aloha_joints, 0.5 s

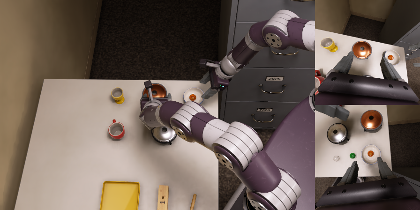R joints 4 22 80 59 100 20 39, 479 -139 109, 39 32 -86, 65 -76 1, 57. L joints -7 51 51 45 -88 -32 -130, 597 7 134, 41 -59 -70, -82 -57 0, 80. Torso joints 803. Camera 50 537 1484, 34 -33 -88, -80 -60 -9
[-0.114, 0.887, 0.893, 0.786, -1.543, -0.566, -2.278, 0.85, 0.065, 0.385, 1.394, 1.024, 1.752, 0.358, 0.680, 0.61, 0.803]

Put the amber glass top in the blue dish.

[-0.116, 0.894, 0.886, 0.788, -1.550, -0.561, -2.269, 0.85, 0.134, 0.221, 1.537, 1.065, 1.812, 0.442, 0.560, 0.64, 0.805]
